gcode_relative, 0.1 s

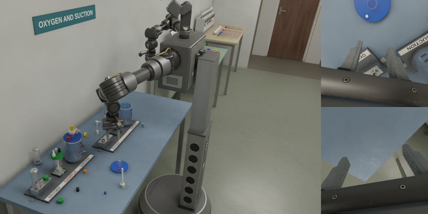R 389 -339 283, 0 0 -100, 78 -63 0, 98. L 275 451 162, 0 0 -100, 78 62 -1, 44. Base. Camera -401 1607 1052, 30 -84 -46, -93 -36 6

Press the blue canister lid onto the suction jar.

T2 G91 G1 X-13.9 Y9.2 Z-18.6 A0.0 B0.0 C-3.3 S44.5
